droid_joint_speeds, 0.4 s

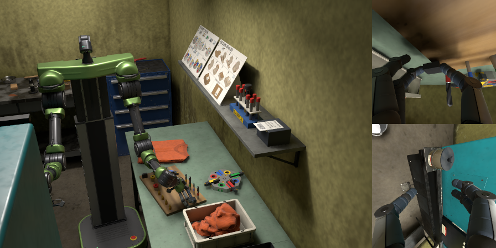R joints 11 42 73 0 -113 -5, 777 -342 228, 67 -7 -74, 74 -7 67, 70, tips 0 -44 146, 12 43 147, -12 43 147. L joints 6 23 72 -49 -112 -31, 594 415 49, 24 50 -84, -90 44 1, 42, tips 0 20 144, 12 -54 147, -12 -26 148. Torso joints 657. Base. Camera 2133 -184 1386, -83 31 -46, 36 93 -1

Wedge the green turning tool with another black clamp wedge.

[0.00, 0.00, 0.00, 0.00, 0.00, 0.00, 0.44, 0.000, 0.000, 0.000, 0.000, 0.000, 0.000, 0.000, 0.000, 0.000, 0.08, -0.27, 0.56, 0.50, 0.00, 0.41, 0.78, 0.000, 0.000, 0.000, 0.000, 0.000, 0.000, 0.000, 0.000, 0.000, 0.000, 0.000, 0.000, 0.000]
